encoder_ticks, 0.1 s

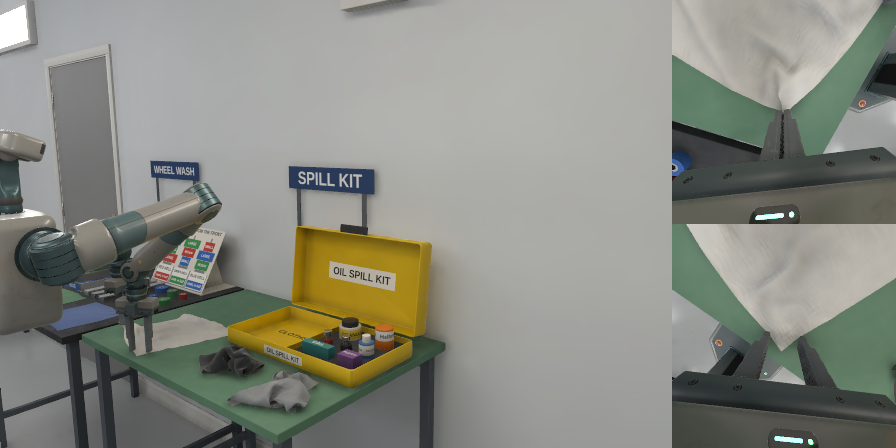R joints 105 1 -129 123 -98 50 88, 397 14 21, 0 0 -100, 51 -86 0, 48. L joints 69 53 -83 128 74 -90 12, 465 250 40, 0 -1 -100, -88 -48 0, 2. Torso joints 733. Base. Camera -453 -1617 697, 73 66 -16, 67 -74 -1
3245,2065,584,3448,933,2617,3052,48,2830,2654,1109,3499,2890,1027,2186,2,733,0,0,2048

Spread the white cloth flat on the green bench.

3235,2062,578,3443,920,2616,3057,48,2830,2655,1109,3499,2890,1027,2186,3,733,0,0,2048
